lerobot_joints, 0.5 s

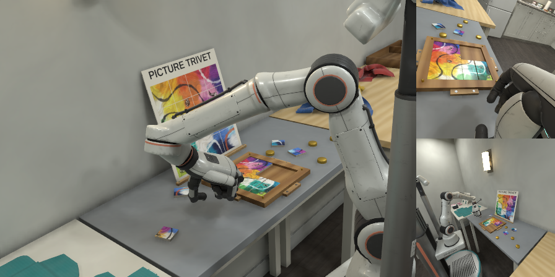R joints -34 13 103 -67 111 122, 507 121 869, 24 -11 -97, -38 -92 1, 30, tips 23 31 156, 23 102 157, 9 62 106, -14 57 94, -30 56 85. Torso joints 334. Base. Camera -380 777 1528, 74 -54 -40, -62 -78 -8
{"j1.pos": -33.8, "j2.pos": 12.8, "j3.pos": 103.3, "j4.pos": -66.7, "j5.pos": 110.9, "j6.pos": 122.4, "grip.pos": 22, "thumb_x.pos": 23.1, "thumb_y.pos": 31.0, "thumb_z.pos": 155.9, "index_x.pos": 23.0, "index_y.pos": 102.2, "index_z.pos": 156.9, "middle_x.pos": 9.2, "middle_y.pos": 61.7, "middle_z.pos": 105.6, "ring_x.pos": -13.9, "ring_y.pos": 57.1, "ring_z.pos": 93.6, "little_x.pos": -30.5, "little_y.pos": 55.5, "little_z.pos": 84.9, "t1.pos": 333.6, "forward.pos": 0.0, "left.pos": 0.0, "turn_left.pos": 0.0}

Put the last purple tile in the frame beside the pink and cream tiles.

{"j1.pos": -41.7, "j2.pos": 11.5, "j3.pos": 105.1, "j4.pos": -66.9, "j5.pos": 100.9, "j6.pos": 117.9, "grip.pos": 22, "thumb_x.pos": 23.5, "thumb_y.pos": 31.5, "thumb_z.pos": 155.4, "index_x.pos": 23.3, "index_y.pos": 101.7, "index_z.pos": 157.4, "middle_x.pos": 9.2, "middle_y.pos": 61.7, "middle_z.pos": 105.7, "ring_x.pos": -14.0, "ring_y.pos": 56.6, "ring_z.pos": 93.1, "little_x.pos": -30.1, "little_y.pos": 55.4, "little_z.pos": 84.3, "t1.pos": 333.6, "forward.pos": 0.0, "left.pos": -0.1, "turn_left.pos": 0.0}
